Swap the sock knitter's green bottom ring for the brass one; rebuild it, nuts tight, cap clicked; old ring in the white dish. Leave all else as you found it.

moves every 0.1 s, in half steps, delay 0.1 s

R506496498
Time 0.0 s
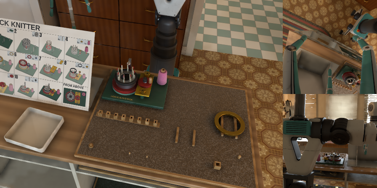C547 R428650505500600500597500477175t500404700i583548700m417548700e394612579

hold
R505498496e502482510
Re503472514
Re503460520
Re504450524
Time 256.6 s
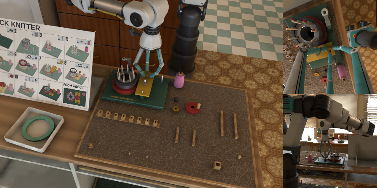C547 R512678449498600499590502543019t500485698i515508699m487508699e438613495

R501498504497630499500
R501498504498590501500
R501498504498546501500
hold
R503496503500504500500
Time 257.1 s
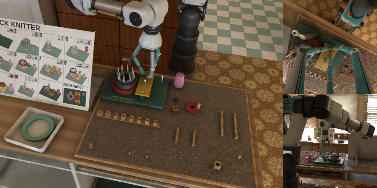C547 R512678450498600499596502473019t500485698i515508699m487508699e438616496

Rt500510497i483492494m516491494
R503498503
R503498503501498502500t500508498i487494496m512493496
R503498503501490502500t500503499i496498499m504498499
R503496503501478502500t500499500i501500500m500501500
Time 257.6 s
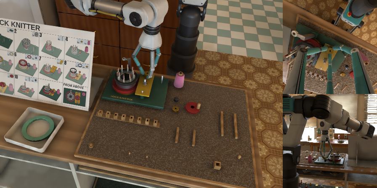C547 R512678450498600499596502473020t500484699i515508699m486508699e438616496

R503496503501454502500i502500500m499501500
R503494501503430501500t500498500i502500500m499501500
R503492501503400501500t500498500i502501500m500502500
R503490501504378501500
R504492501504364501500i501501500m499501500
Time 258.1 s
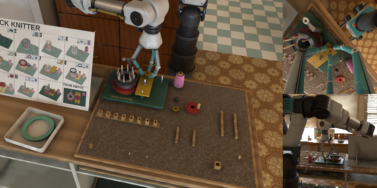C547 R512677450497600499595503531026t500481699i518510700m484510700e438613495

R504494501504358501500t500499500m498501500e490468497
R504498501503356501500
R503498501503354501500
R503498503503354501500t500499501
R503498501504356501500
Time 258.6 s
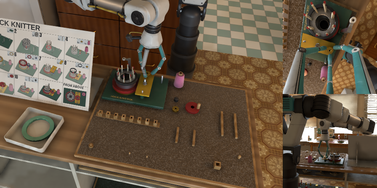C547 R512677450497600499516501599029t500480699i518510700m482511700e437608493

R503498501504356501500
R503498501504356501500t500499500
R503496501503354501500
R503496503503354501500e493474498
R503498503503356501500
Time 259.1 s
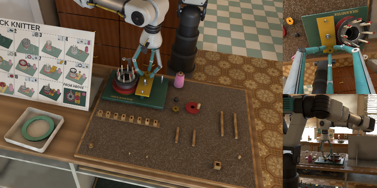C547 R512677450497600499419498559030t500478700i518510700m482511700e436603492

R503498501504356501500
R503498501505356502500
R503498501504356501500
R503498501503354501500
R501498504503354501500e491478505
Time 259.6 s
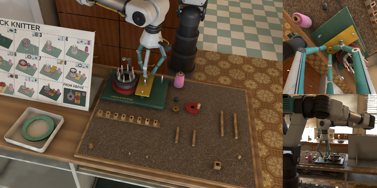C547 R512677450497600499406497465030t500478700i518510700m482511700e436600491

R501498504504354501500
R501498502505356502500
R501500502505356502500
R500500500504356501500
R501502502504356501500
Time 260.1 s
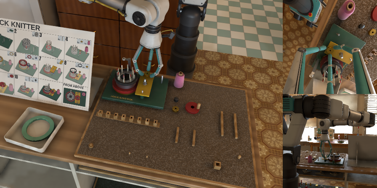C547 R512677450497600499489499401030t500478700i518510700m482511700e436596490

R500506500504364501500e496484501
R500504500503404501500
R503500501500450500500
hold
R503498501500496500500
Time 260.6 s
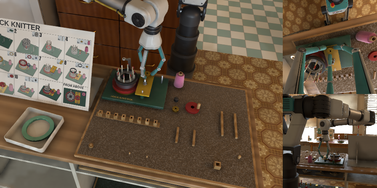C547 R512678450498600499560501420030t500478700i518510700m482511700e435593490

hold
hold
R503498501500506500500t500503500i497499500m503498500
R503496503500514500500t500505500i495498500m505497500
R503496503498526501500t500505500i495498500m505497500
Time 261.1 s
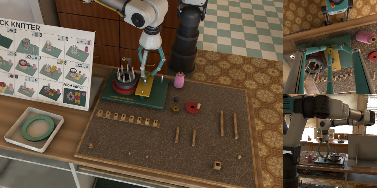C547 R512678450498600499558501418024t500482700i516509700m484510700e435593490

R503498501498540501500t500505500i495497500m501499500
R503498501498572501500t500501500i498499499m502498499
R503498501497602499500t500506497i490495496m510493496
R504498501497622499500t500511495i483492493m516490493
R503498501496628499500t500512496m516491494
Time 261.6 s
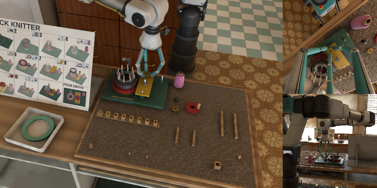C547 R512678450497600499514500401020t500484699i515508700m486508700e435595490

R504498501496630499500
R504498501496632499500m515492495e498510507
R504498501496632499500i483492494
R503498501496632499500t500513496i481491493m518491493
R502498499496632499500t500514495i479490492m520490492
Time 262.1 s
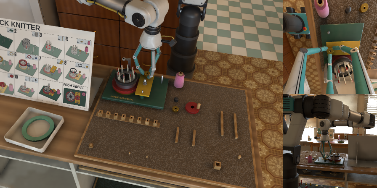C547 R512678450497600499424498435019t500485699i515508699m486508700e436598491

R502498499496632499500t500515495i478489491m521489492
R502498499496632499500
R502496499496630499500i477489491m522489492
R502498499496630499500e497512510
R500498500496632499500
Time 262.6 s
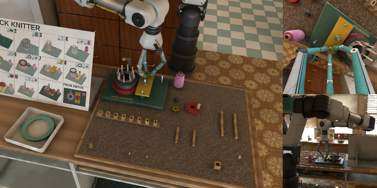C547 R512678450497600499404498528019t500485699i515508699m486508699e436603492

R500498500496632499500
R500498500497630499500
R500498500497614499500
R500498500498598501500m522490491
R501496502498588501500
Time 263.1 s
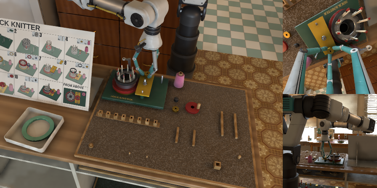C547 R512678450498600499467500594019t500485699i515508699m486508699e436606493

R501498502498584501500
R501498502496582501500
R501498502496582501500e498506505
R501496502498580501500
R501496502498580501500
